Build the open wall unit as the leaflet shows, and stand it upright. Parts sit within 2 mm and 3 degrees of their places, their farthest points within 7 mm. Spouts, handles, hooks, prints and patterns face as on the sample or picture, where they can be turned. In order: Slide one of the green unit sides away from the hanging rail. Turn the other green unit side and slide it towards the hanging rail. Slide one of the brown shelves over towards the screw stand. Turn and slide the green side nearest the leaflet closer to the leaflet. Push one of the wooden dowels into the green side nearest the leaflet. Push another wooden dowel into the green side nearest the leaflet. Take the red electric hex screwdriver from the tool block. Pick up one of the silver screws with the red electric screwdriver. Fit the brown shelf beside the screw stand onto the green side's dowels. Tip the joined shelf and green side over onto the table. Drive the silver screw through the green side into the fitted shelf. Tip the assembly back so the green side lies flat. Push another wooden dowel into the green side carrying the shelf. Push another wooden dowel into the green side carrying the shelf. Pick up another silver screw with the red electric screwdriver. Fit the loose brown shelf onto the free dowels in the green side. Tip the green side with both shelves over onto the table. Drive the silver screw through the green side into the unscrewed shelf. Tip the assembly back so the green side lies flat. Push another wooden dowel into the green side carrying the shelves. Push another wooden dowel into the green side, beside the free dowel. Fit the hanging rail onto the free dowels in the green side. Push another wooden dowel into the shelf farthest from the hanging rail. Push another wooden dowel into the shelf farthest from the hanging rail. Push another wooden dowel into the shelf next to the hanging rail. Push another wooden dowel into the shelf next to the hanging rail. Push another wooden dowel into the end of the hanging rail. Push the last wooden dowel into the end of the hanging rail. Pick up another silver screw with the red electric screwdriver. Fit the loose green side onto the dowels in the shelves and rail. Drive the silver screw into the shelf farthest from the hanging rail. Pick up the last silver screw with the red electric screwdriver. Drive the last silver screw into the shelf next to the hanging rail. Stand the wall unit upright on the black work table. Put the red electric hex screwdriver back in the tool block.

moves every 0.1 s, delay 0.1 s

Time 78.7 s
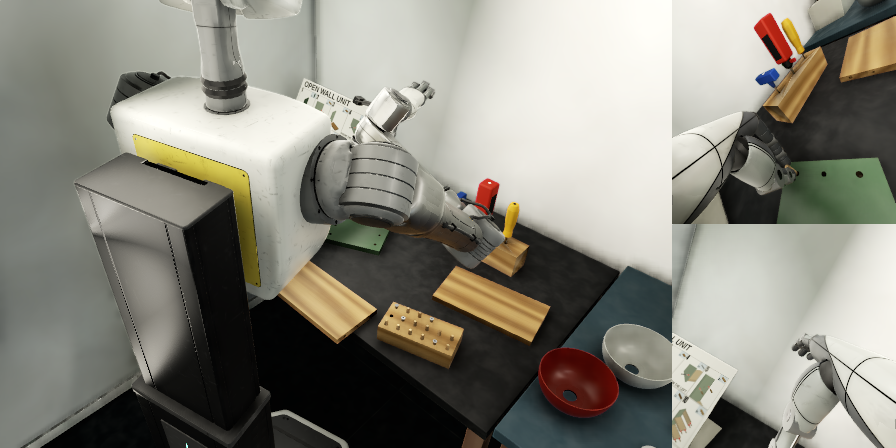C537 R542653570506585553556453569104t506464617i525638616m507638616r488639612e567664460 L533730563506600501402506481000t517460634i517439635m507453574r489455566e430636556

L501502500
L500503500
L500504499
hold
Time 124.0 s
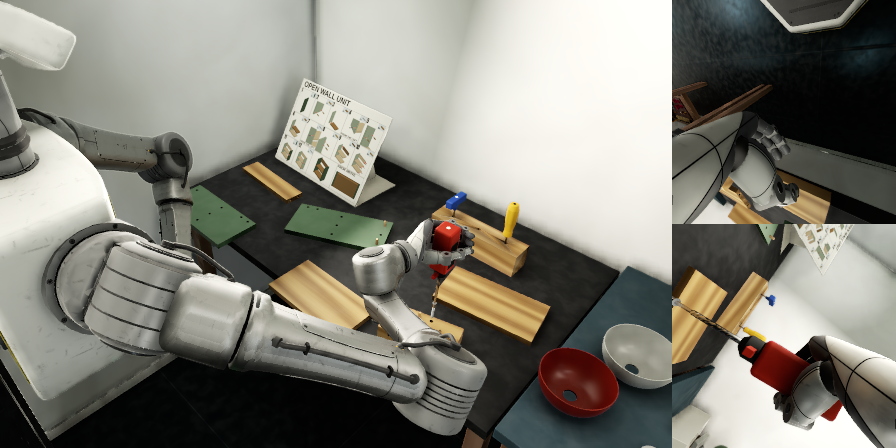C537 R568674464600509500500498600000t517539629i524557632m506549630r489554628e533643357 L456738477539534586458424549044t514479634i524419635m506419635r489418631e399651509

Rt490520493r500497499 L509503496514510507500e508511487
Rt490520493r500498499 L509503496514510507500
R498498500t490520493 L510503495514510507500e515506486
Rt490520493 L512503496514509507500e509509486
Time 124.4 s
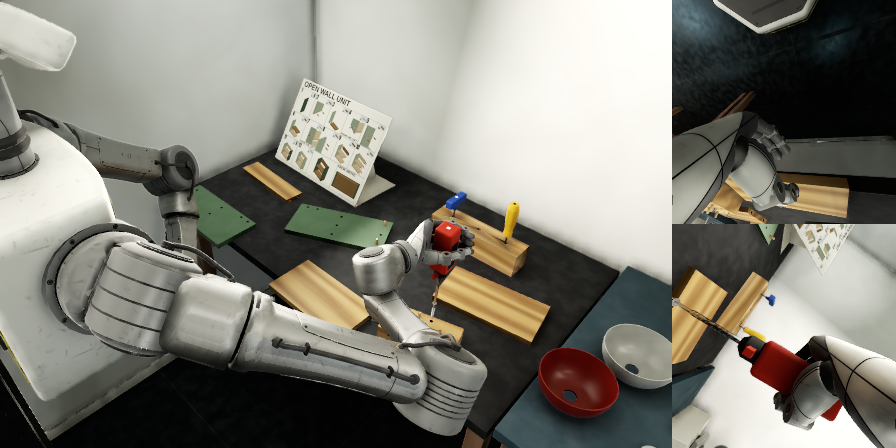C537 R568674464600509500500498600000t517539629i524557632m506549630r490553628e533643357 L461739475550519585474410536044t514479634i524419635m506419635r489418631e404655503

Rt490520493 L511503496514509508500e509509486
Rt490520493r500499500 L511502496514509508500e509508486
Rt490520493 L511502496513509507500e505509487
Rt490520493 L509502497512508506500e505507489
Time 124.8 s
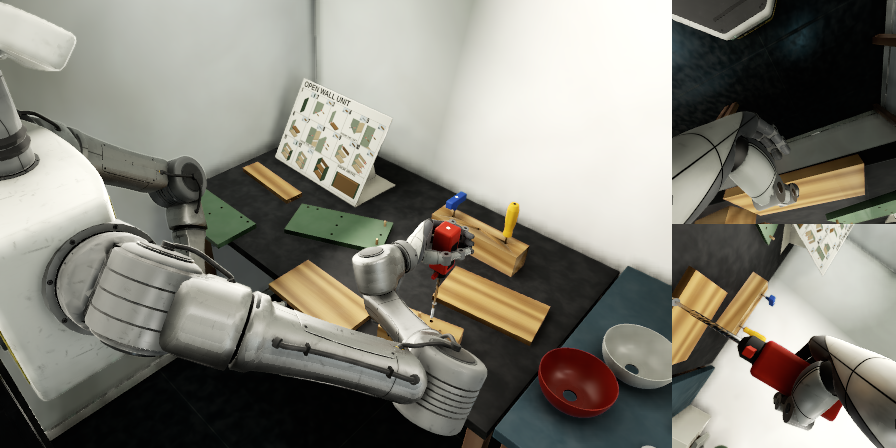C537 R568674464600509500500498600000t517539629i524557632m506549630r490553628e533643357 L467740473560508580489402518044t514479634i524419635m506419635r489418631e408659497

Rt490520493r500498499 L506501497509506504500e505505491
Rt490520493r500497499 L504501498506505503500e502504494
Rt490520493 L503500498505503503500e499505496
Rt490520493r500498499 L502500499503502502500
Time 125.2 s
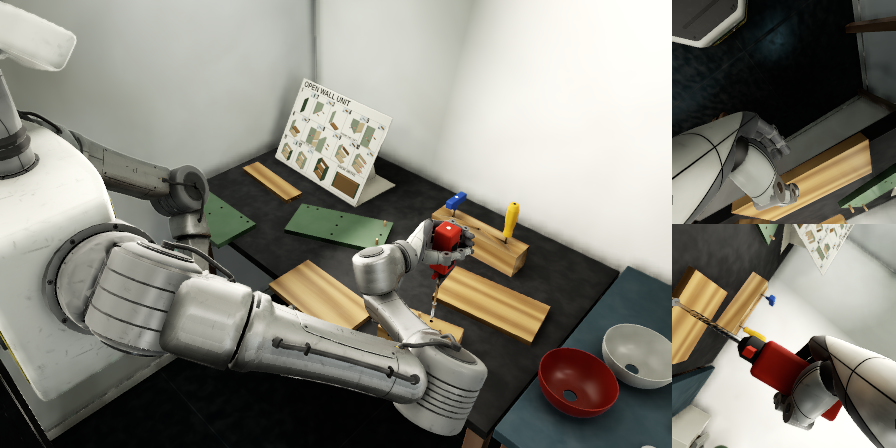C537 R568674464600509500500498600000t517539629i524557632m506549630r490554628e533643357 L471740472567502574498400504044t514479634i524419635m506419635r489418631e410661493

Rt490520493 L501500499502502501500e498502499
Rt490520493
Rt490520493 L499499500501500500500
Rt490520493
